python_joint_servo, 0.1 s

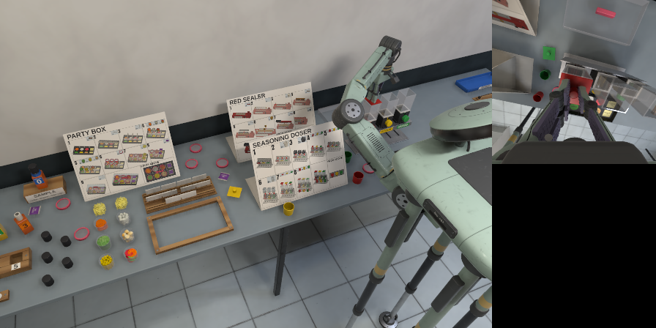R joints -29 117 75 83 -115 -107 -75, 716 -155 1071, 1 1 -100, 24 -97 0, 14. Torso joints 610. Base. Camera -394 878 2107, 65 -25 -72, -36 -93 0
arm.servo_j([-0.509, 2.036, 1.306, 1.443, -2.005, -1.864, -1.306])
arm.gripper.move(0.014)
torso.move(0.610)
base.move(0.000, 0.000, 0.000)

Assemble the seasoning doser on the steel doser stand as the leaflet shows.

arm.servo_j([-0.514, 2.027, 1.307, 1.456, -1.999, -1.854, -1.311])
arm.gripper.move(0.007)
